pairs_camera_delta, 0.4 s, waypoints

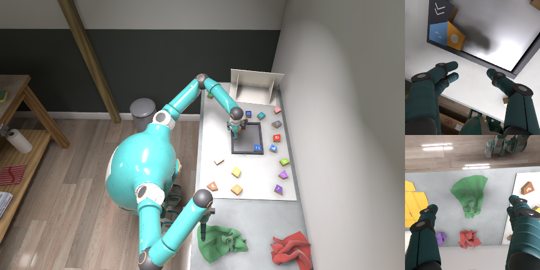R 6 373 1159, 2 60 80, 4 -80 60, 126, tips 0 -75 146, 12 74 147, -12 74 147. L 185 -12 1656, 0 44 90, 26 87 -43, 52, tips 0 35 146, 12 -34 146, -12 -34 146. Base. Camera 1412, -2 -60 -80

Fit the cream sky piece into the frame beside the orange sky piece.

R: position x=+0 y=+0 z=+0 thumb thumb_x=+0 thumb_y=+0 thumb_z=+0 | L: position x=-61 y=+90 z=-61 rotation rx=-10.6 ry=-11.5 rz=-21.5 grip=+2 thumb thumb_x=+0 thumb_y=+1 thumb_z=+0 index index_x=+0 index_y=-1 index_z=+0 middle middle_x=+0 middle_y=-1 middle_z=+0 | base forward=+0 left=+0 turn_left=+0.0
